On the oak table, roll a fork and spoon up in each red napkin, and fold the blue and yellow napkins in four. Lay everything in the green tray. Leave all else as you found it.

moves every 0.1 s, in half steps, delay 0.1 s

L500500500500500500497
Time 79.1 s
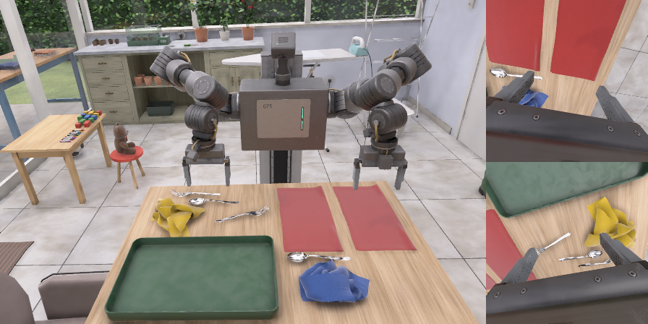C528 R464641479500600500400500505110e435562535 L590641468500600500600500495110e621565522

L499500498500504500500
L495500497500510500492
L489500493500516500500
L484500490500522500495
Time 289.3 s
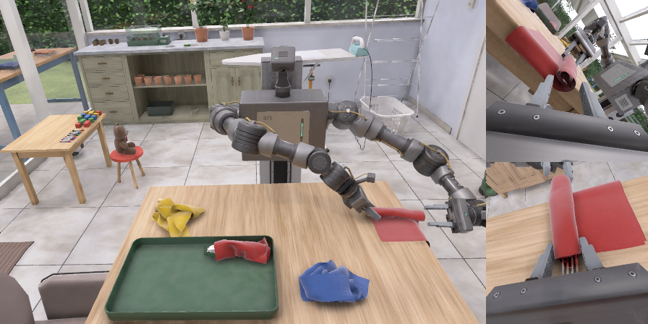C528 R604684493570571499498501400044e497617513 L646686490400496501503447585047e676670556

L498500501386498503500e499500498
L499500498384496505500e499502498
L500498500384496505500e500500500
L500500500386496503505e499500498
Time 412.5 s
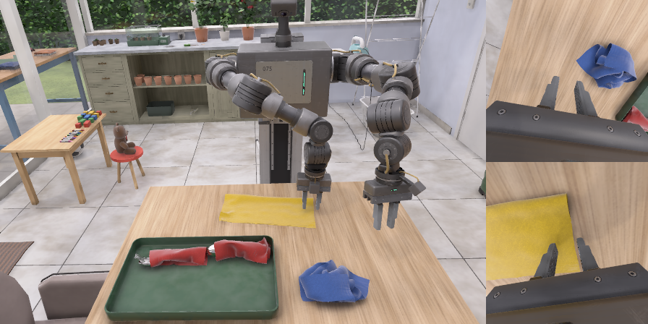C528 R549683502496600500600504492035e500581513 L584650433499598482402495480028e607572501

R499518498e502522499
R500514500e501512502
R500512500
R500510500
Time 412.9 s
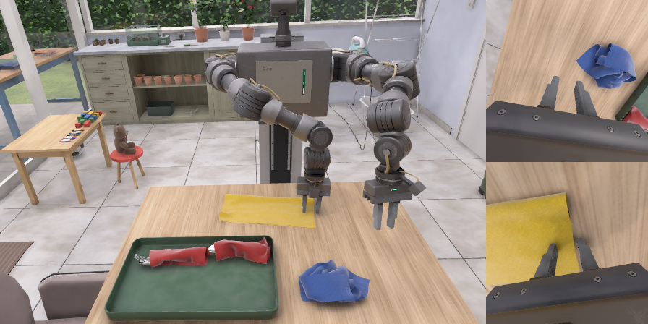C528 R549687502496600500600504492035e500586513 L584650433499598482402495480028e607572501

hold
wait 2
R500504500500500500496
R503504500
R504504499500500500495
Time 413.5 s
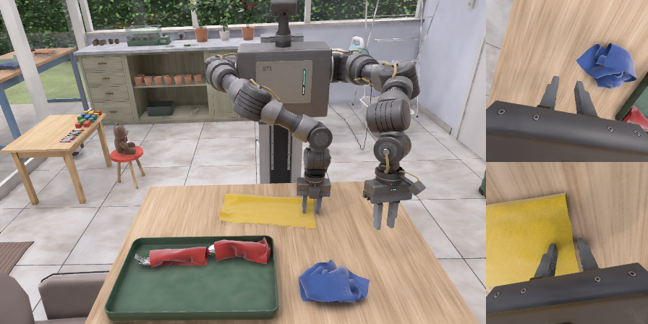C528 R549687502497600500600503492035e500587513 L584650433499598482402495480028e607572501

R506504501501500502495
R507504499
R507504499500500500495
R508504501
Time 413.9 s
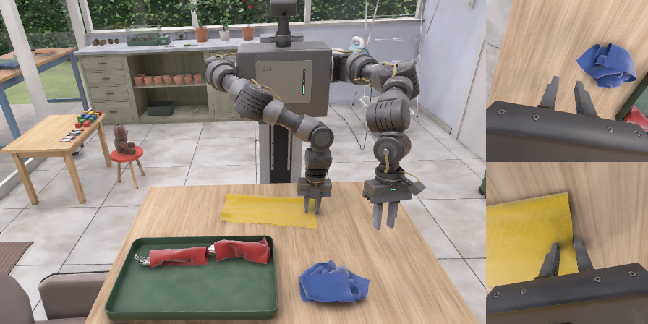C528 R550687501496600501600504492026e502587513 L584650433499598482402495480028e607572501

R507504499500500500495
R507504499
R506504501502500499495
R506504501
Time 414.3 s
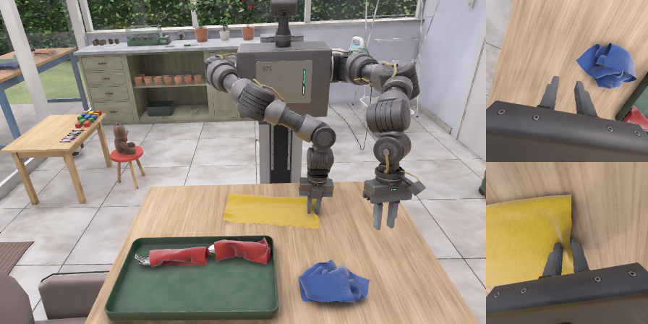C528 R551687501495600500600505492017e503587514 L584650433499598482402495480028e607572501

R506506501500500497496
R508506501
R507506502500500500497
R508506501
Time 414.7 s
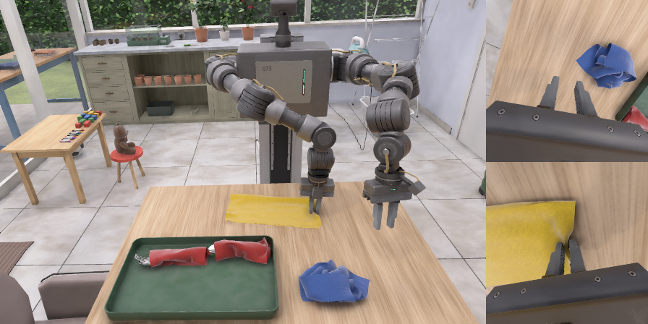C528 R552687501497600500600504492011e503587514 L584650433499598482402495480028e607572501

R506506501500500500497
hold
hold
hold
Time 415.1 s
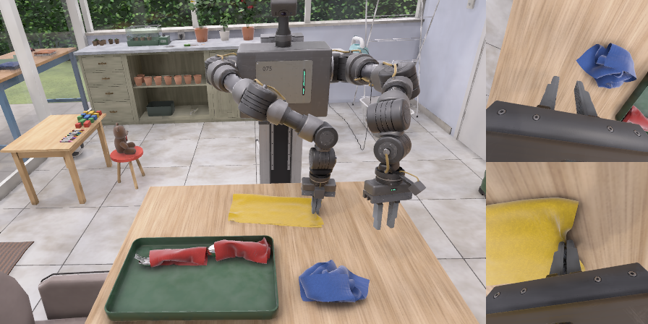C528 R553687501496600500600504492002e505587514 L584650433499598482402495480028e607572501

R498496501
R493486504500500497505
R486474501499500496500
R478466502501500494500
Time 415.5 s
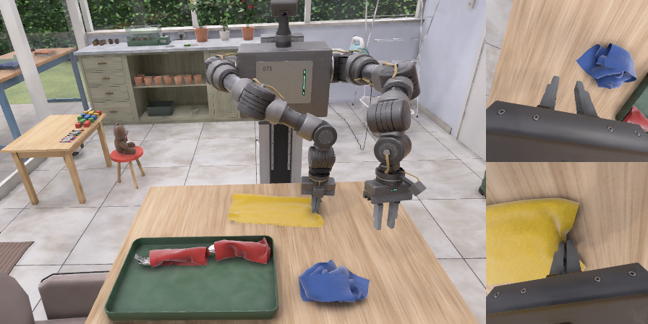C528 R553686501497600500600503492002e503586514 L584650433499598482402495480028e607572501

R475460505501500494500
R471460506
R471460506499500496500
R470462504
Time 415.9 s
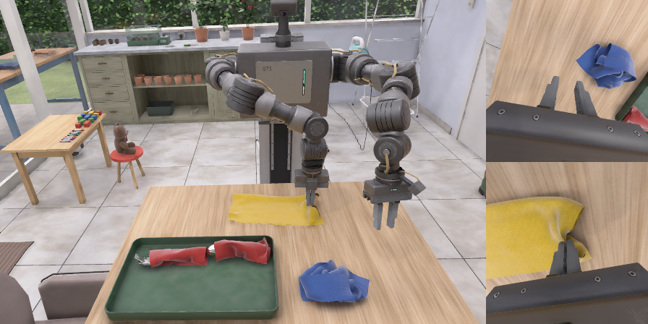C528 R548678502500600500600500492002e495581511 L584650433499598482402495480028e607572501

R468462506502500496500
R465462505500500497500
R464464507500500497500
R464466507500500497500
